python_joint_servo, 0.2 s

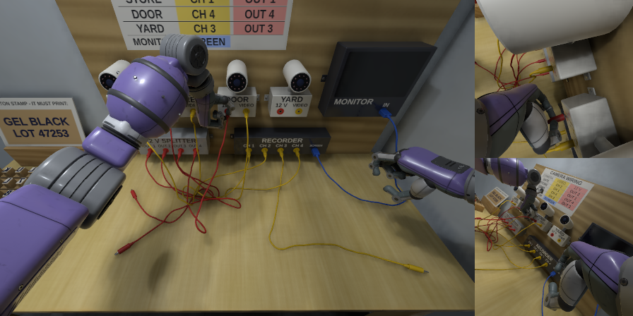R joints 3 62 27 124 80 -42 -13, 461 -309 183, 38 21 -90, 79 43 44, 12, tips 17 28 107, 17 67 108, 6 43 74, -10 40 66. L joints 94 10 -38 67 48 -96 143, 676 21 215, 38 -75 -55, 5 -57 82, 0, tips 18 -35 106, 19 -56 108, 7 -45 63, -10 -43 56. Torso joints 409. Base. Head 0 43. Camera 176 0 516, 74 0 -68, 0 -100 0
right.servo_j([0.050, 1.075, 0.474, 2.172, 1.401, -0.727, -0.233])
right.gripper.move(0.012)
right.move_thumb(0.017, 0.028, 0.107)
right.move_index(0.017, 0.067, 0.108)
right.move_middle(0.006, 0.043, 0.074)
right.move_ring(-0.010, 0.040, 0.066)
left.servo_j([1.642, 0.177, -0.662, 1.169, 0.833, -1.682, 2.494])
left.gripper.move(0.000)
left.move_thumb(0.018, -0.035, 0.106)
left.move_index(0.019, -0.056, 0.108)
left.move_middle(0.007, -0.045, 0.063)
left.move_ring(-0.010, -0.043, 0.056)
torso.move(0.409)
base.move(0.000, 0.000, 0.000)
head.move(-0.001, 0.742)

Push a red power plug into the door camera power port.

right.servo_j([0.054, 1.079, 0.467, 2.169, 1.400, -0.724, -0.231])
right.move_thumb(0.017, 0.027, 0.107)
left.servo_j([1.660, 0.165, -0.662, 1.121, 0.829, -1.666, 2.474])
left.move_thumb(0.021, -0.054, 0.095)
left.move_index(0.022, -0.038, 0.095)
left.move_ring(-0.010, -0.043, 0.055)
